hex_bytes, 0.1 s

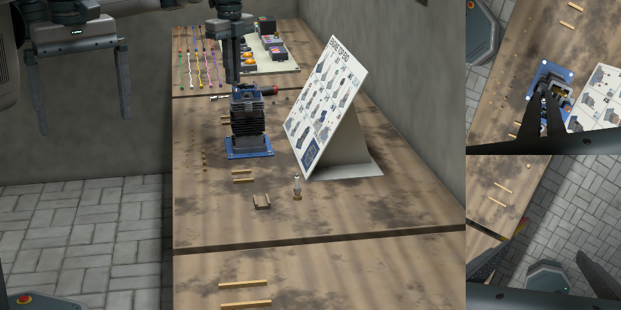R -268 385 1200, 0 100 0, -91 0 -41, 128. L -30 541 1969, 0 100 0, 79 0 61, 9. Base. Camera 734, -2 36 93, 100 6 0

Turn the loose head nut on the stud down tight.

8008008008008008000007FC81480080480CAA6FFD800800800
